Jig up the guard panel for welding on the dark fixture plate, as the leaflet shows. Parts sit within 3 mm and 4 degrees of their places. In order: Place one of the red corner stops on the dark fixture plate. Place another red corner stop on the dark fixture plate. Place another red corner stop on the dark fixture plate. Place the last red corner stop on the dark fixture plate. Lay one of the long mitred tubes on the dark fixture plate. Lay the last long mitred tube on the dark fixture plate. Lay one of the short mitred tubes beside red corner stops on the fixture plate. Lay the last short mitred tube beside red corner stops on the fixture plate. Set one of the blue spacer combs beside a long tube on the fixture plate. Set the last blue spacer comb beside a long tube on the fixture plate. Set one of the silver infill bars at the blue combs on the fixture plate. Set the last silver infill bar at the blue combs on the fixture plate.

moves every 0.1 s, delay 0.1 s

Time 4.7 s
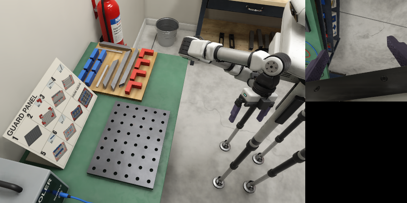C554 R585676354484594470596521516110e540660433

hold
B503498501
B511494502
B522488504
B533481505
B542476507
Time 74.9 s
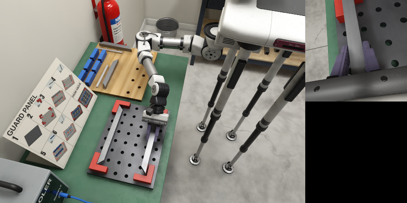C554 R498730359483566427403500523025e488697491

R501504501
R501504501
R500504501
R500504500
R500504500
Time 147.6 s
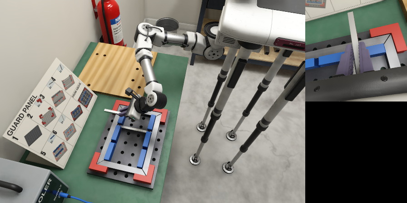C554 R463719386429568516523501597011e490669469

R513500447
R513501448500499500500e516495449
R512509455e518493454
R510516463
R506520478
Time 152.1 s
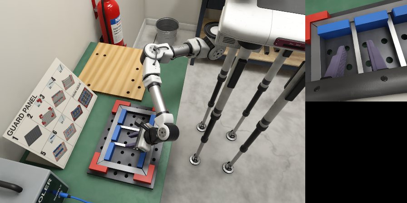C554 R473723357429568516522501598046e498673435

R518458523500500500540
R518464524500501500540
R513473520500501500528
R509482514
R505492508
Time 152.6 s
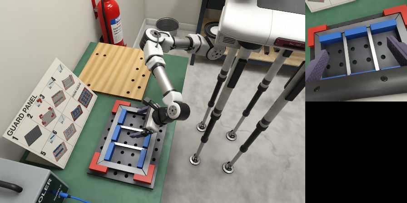C554 R481705368428568515522501598110e498660445

hold
R500500500
hold
hold
hold
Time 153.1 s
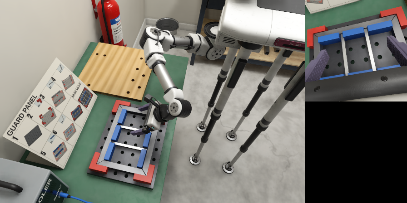C554 R482703369429568516522501597110e498659447

hold
hold
hold
hold
hold
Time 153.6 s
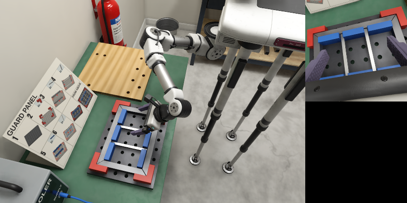C554 R482703369429568516522501597110e498659447

done
